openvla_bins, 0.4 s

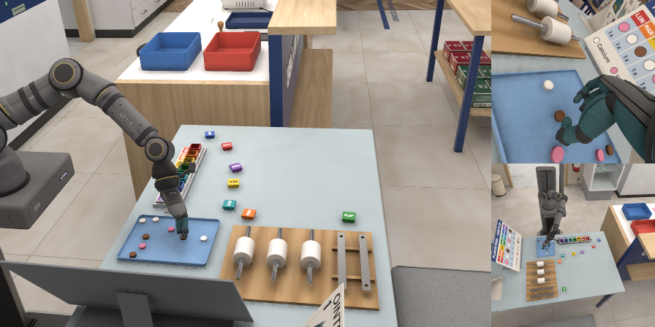R -163 175 1306, 5 86 51, 33 47 -82, 18, tips 14 18 90, 14 60 91, 5 37 62. Base. Camera 1682, -5 -86 -51

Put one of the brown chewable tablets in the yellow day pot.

128 141 136 128 129 129 49 128 128 128 128 127 128 128 127 128 128 128 128
